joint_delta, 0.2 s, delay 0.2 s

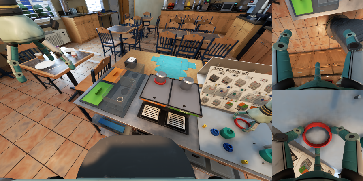R joints 70 75 -96 46 -99 81 38, 368 -720 23, 0 0 -100, 3 100 0, 81, tips 0 -50 147, 42 24 147, -41 24 147. L joints 139 54 -107 101 -109 136 -94, 403 319 436, 0 0 -100, 0 -100 0, 142, tips 0 82 147, 71 -41 147, -71 -41 147. Torso joints 360. Base. Camera 105 -1 616, 69 0 -72, 0 -100 0

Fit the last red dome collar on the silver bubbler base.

R585537496557417583503484t500511498i485492497m514491497 L500501500500500500500500 B500500500
